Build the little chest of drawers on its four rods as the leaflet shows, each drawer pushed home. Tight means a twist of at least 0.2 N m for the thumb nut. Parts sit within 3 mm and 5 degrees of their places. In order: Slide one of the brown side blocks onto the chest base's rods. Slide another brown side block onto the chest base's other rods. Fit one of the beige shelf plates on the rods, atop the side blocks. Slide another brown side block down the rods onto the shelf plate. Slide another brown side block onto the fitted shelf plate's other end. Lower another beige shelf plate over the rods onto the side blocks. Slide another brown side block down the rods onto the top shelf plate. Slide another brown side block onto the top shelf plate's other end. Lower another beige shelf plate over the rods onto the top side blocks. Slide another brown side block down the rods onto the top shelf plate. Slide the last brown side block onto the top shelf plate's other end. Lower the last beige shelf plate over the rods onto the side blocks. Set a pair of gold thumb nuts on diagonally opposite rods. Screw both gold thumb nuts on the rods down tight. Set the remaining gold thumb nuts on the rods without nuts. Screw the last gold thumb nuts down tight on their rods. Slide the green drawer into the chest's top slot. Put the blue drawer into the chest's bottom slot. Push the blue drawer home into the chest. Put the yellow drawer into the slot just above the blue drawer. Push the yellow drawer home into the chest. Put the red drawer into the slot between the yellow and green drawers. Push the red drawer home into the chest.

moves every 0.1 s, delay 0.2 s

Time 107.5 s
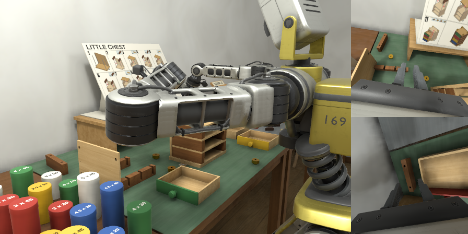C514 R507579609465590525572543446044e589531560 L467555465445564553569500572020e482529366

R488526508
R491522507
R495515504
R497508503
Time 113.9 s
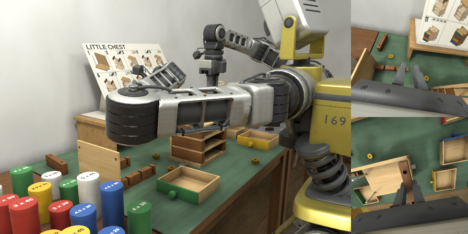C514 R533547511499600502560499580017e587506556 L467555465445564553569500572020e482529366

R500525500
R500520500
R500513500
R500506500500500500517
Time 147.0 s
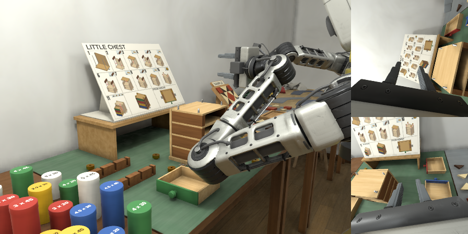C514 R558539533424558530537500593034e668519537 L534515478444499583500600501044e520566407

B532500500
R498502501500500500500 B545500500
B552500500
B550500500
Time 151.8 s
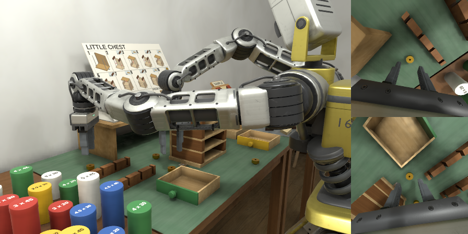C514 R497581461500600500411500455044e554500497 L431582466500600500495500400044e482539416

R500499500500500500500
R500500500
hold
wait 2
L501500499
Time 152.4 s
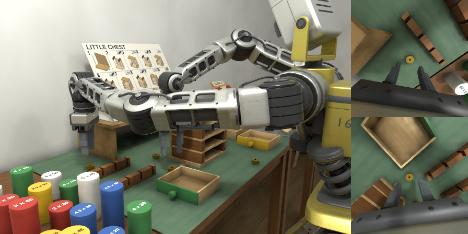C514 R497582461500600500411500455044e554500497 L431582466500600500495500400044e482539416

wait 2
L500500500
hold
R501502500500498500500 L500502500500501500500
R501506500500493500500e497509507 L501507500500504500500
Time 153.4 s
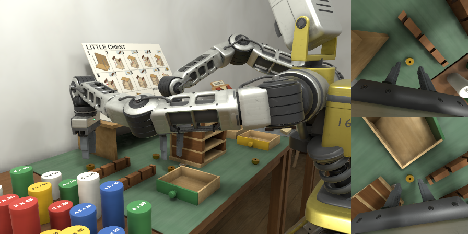C514 R497589461500600500419500442044e552506500 L432589466500600500488500401044e482542415

R500517501500499500500e497517506 L500516500
R500511500e498512504 L501510501
R500506499e500508504 L500505500
R500502500
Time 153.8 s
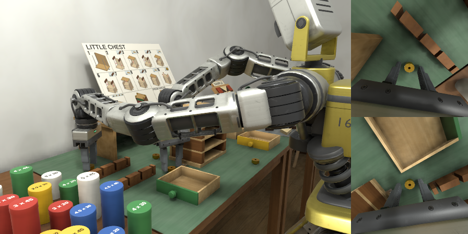C514 R497595461500600500420500440044e550514503 L432595466500600500487500401044e483545415

hold
R500500500500500500460 L500500500500500500460
R500500500500500500460 L500500500500500500460
R500500500500500500471 L500500500500500500460
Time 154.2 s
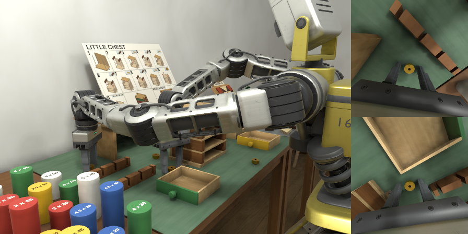C514 R497596461500600500420500440029e550515503 L432595466500600500487500401042e483545415

L500500500500500500490
L500500500500500500490
L500500500500500500490
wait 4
R500495500
R500488500e502497504
R501475502500499500500e504493508
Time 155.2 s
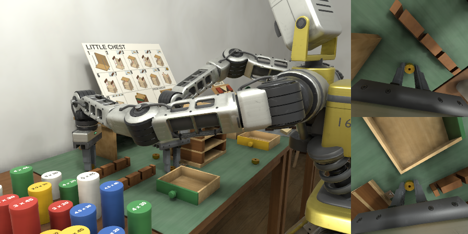C514 R497595461500600500420500440023e550514503 L432595466500600500487500401025e483545415

R502463504500498500500e506486509 L500499500
R503453506500497500500 L500495500
R504448508500496500500 L501487500
R505446509500495500500 L503474500
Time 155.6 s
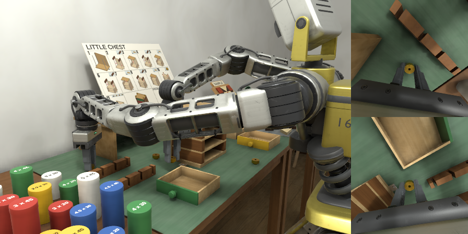C514 R498582462500600500421500438023e553508507 L432595466500600500487500401025e482545415

R506445511500495499500 L504461501
R507446514501494500500 L506452501
R509448517500492500500 L508446501500499500500e497474499
R512453521500489499500e518478510 L511445501
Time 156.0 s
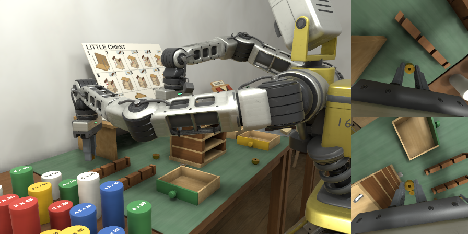C514 R500558467500600500426500432023e558498511 L433582466500600500487500401025e481539414

R515460527500487499500e521479513 L515447501e499474499
R519474535500483500500e523487525 L526456502500499500500e498477491
R522488542500479500500e525497535 L537466502499498500500e497480483
R524499546500477500500e527504539 L547477504499497500500e497481480
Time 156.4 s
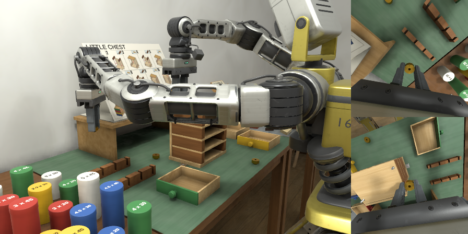C514 R505539478500600500440500420023e568489519 L439558467500600501488501401025e480528412

R526504549500476499500e529509539 L554484505500497499500e499480480
R527506549501475499500e531511537 L557486504500497498500e502476483
R526506548501476500500e532512533 L557486504500497498500e504471487
R522508541500479500500e528512526 L557487504500497499500e506467491
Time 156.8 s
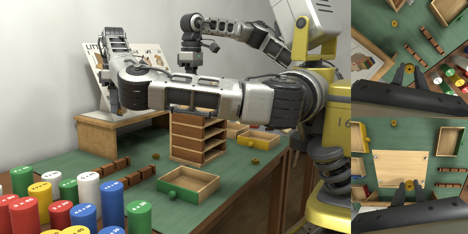C514 R516539499500600500472500404023e580493536 L461548469499600500492500400025e480518404

R517509533500484499500 L557487505500497499500e509466496
R510509520501490499500 L557487505501497499500e509472501
R505507508501495500500 L557487505501497499500e508480507
R501504502 L557491505500497499500e507485513
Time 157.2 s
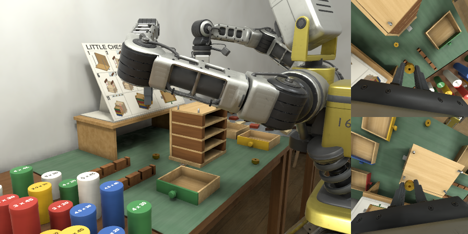C514 R525542515500600500500500400023e590497545 L485542471499600500497500400025e483505401

L556495505500497499500e507487516
L549503504
L539510503500499499500
L523511503500499499500
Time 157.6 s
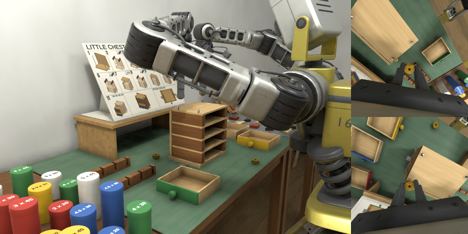C514 R525544517500600501503501400023e590498546 L510539473499600500501500400025e486499408

L510509502
L503505501
hold
hold
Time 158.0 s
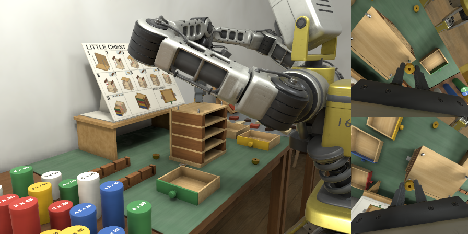C514 R525544516500600501503501400023e590498546 L518543474500600499502499400025e487499410

L500500500
hold
R500501500 L500501500
R500502500 L500502500
R500504500499500500500 L500504500
R500505500 L500505500
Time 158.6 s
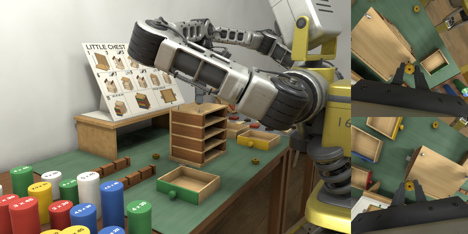C514 R525544516500600501503501400023e590498546 L518544474500600500502500400025e486500410

R500504500 L500505500
R500503500 L500504500501499500500
R500503500 L500503500
R500503500 L500503500500500500500
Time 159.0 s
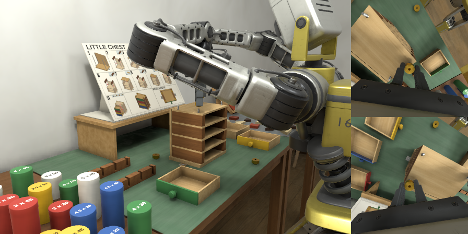C514 R525546516500600500503500400023e590499546 L518546474500600500503500400025e486500410

R500505500 L500506500
R500508500 L500508500
R500507500 L500506500
R500505500500504500500 L500504500500504500500
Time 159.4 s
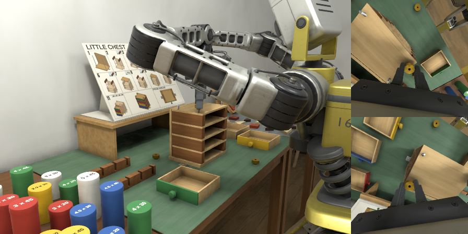C514 R525549516500600500503500400023e590500547 L518549474500600500503500400025e486502410

R500502500500524500500 L500503500500524500500
R500501500500545500500 L500501500500545500500
R500500500500554500500e503489495 L500501500500554500500e497509503
R500500500500556500500 L500501500500556500500
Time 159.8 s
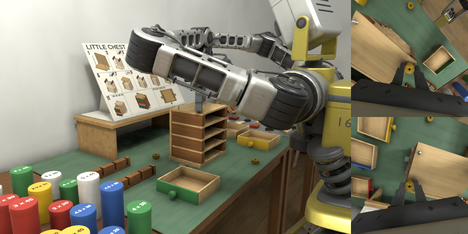C514 R525550516500600500468500405023e591499547 L518550474500600500468500405025e485505411

R500500500500557500500 L500501500500557500500
R500500500500556500500e502489494 L500501500500557500500
R500500500500556500500 L500501500500556500500
R500500500500556500500 L500501500500556500500e499505502
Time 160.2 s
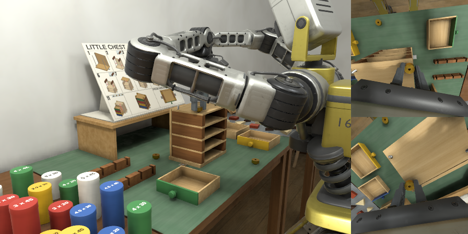C514 R525550516500600500407500462023e592494544 L518550474500600500407500463025e483509413

R500500500500556500500 L500501500500556500500e500498499
R500500500499556499500 L500501500500556500500
R500500500499556499500e502486491 L500501500500556500500e500501500
R500500500500557500500 L500501500500557500500e501495498
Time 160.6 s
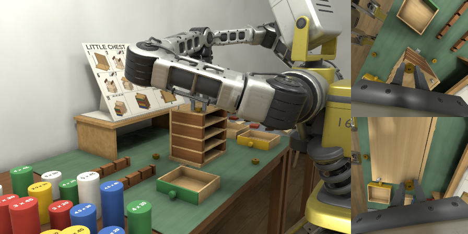C514 R525550516500600500411500545023e592490542 L518550474500600500411500545025e483511413

R501500500500557499500 L501501500500557500500
R501500500500556499500 L501501500500556500500e500502501
R501500500500556499500 L501501500500556500500e500499499
R501500500500556499500 L501501500500556500500
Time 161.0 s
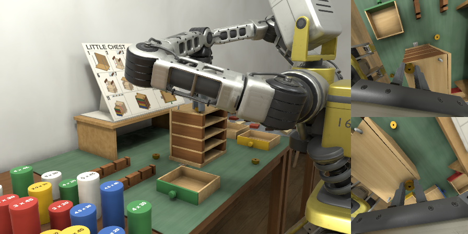C514 R525550516500600500476500597023e593483537 L518550474500600500476500597025e483511413

R501500500499556499500 L501501500500557500500e500498499
R501500500499556499500e500495495 L501501500500557500500
R501500500500556499500e499501500 L501501500500556500500e499503501
R501500499500556499500e500502502 L501501500500556500500e500499499
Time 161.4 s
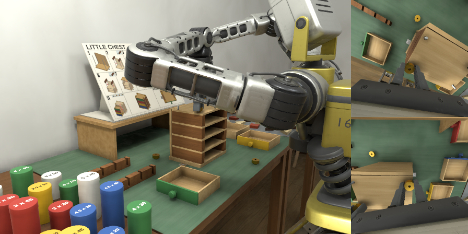C514 R525550517500600499558501582023e594479533 L518550474500600500557500582025e483511413

R500500499500556499500e499501501 L501501500500557500500e500500500
R500500499499552499500e499500500 L500501500500553500500
R500500499499533499500 L500501500500533500500
R500500499500508500512 L500501500500507500510
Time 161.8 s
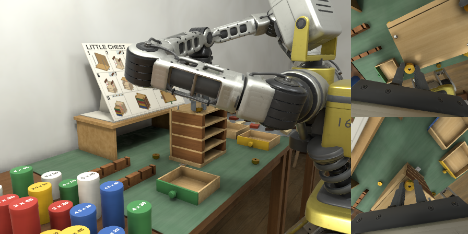C514 R525550517500600500599500513023e594479533 L518550474500600500599500512025e483512413

R500500499500478500500 L500501500500478500500
R500500500500455500500 L500501500500455500500e502491497
R500500501500445500500 L500500500500445500500
R500500501500444500500 L500499500500443500500
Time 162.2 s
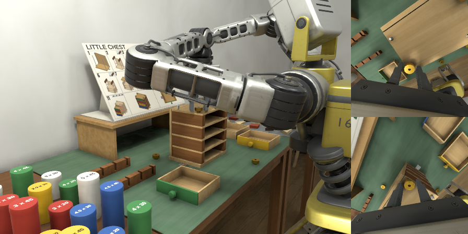C514 R525550516500600499593500537035e594482535 L518550474500600500593500537035e483511413

R500500500500444500500 L500500500500444500500e503488497
R500500500500444500500 L500500500500444500500
R500500500500444500500e499511508 L500500499500444500500
R500501501500444501500 L500500500500444500500e504487495
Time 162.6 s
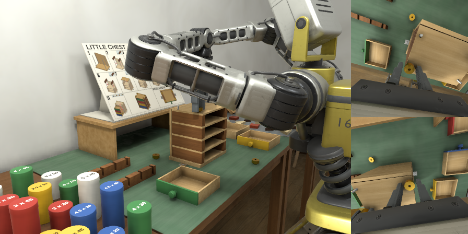C514 R525550516500600499523500597035e593488541 L518550474500600500523500597035e484506411

R500501500500444501500 L500499500500444500500
R500500500500444500500 L500499500500443500500
R500500500500444500500e497510506 L500500500500443500500e505487496
R500500500500444500500 L500501500500444500500
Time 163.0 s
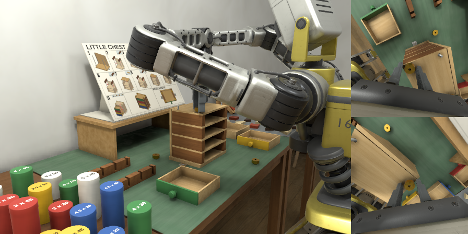C514 R525550516500600499451501587035e592494544 L518550474500600500450500587035e486501410

R501500500500444500500 L501500500500444500500e506486496
R500500500500444500500 L500500500500444500500
R500500500500443500500e498509504 L500500500500444500500e507486496
R500500500500444500500 L500500500500444499500
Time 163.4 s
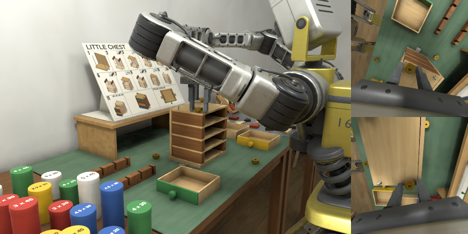C514 R525550516500600500402500520035e591498546 L518550474500600500402500519035e489495408

R500500500500444500500 L500499500500444500500e508485496
R499501500500444500500 L500500500500444500500
R500501500500444501500e499508503 L500500500500444500500e510485497
R500500500500444500500 L500500500500444500500
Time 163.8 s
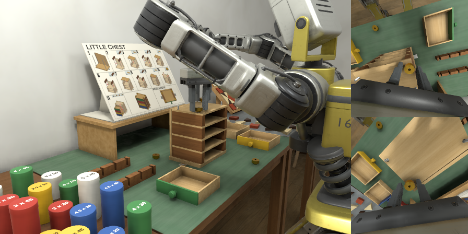C514 R525550516500600500421500439035e589503548 L518550474500600500421500438035e492488407

R500500500500444500500 L500499500501444500500
R500500500500447500500 L500500500500448500500e512485498
R500500500500467500500 L500500500500468500500
R500500500 L500500501500489500500
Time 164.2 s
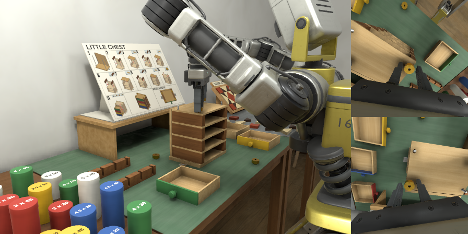C514 R525550516500600500492500400035e589507549 L518550474500600500493500400035e497482406

L499500500500498500500
R500500500500500500500
hold
hold
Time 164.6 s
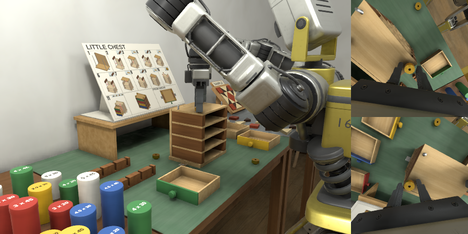C514 R525550517500600500502500400035e589507549 L518550474500600500503500400035e498481406

R500500500500500500465 L500500500500500500465
hold
hold
hold
R500500500500504500500 L500500500500504500500
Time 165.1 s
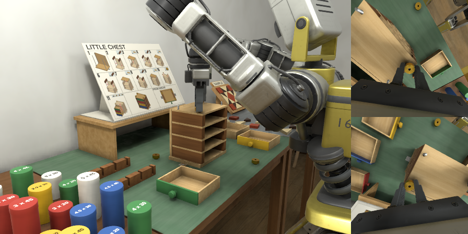C514 R525550517500600500502500400023e589507549 L518550474500600500503500400025e498481406

R500500500500524500500e502494499 L500500500500524500500
R500500500500545500500 L500500500500545500500
R500500500500554500500 L500500500500555500500e488515501
R500500500500556500500 L500500500500556500500
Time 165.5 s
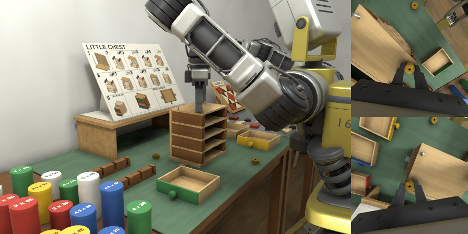C514 R525550516500600500477500403023e589505548 L518550474500600500478500402025e495484407

R500500500500557499500e502490497 L500500500500556500500e490515502
R500500500500556499500 L500500500500556500500
R500500500500556500500 L500501500500556500500e492514503
R500500500500556500500 L500501500500556500500
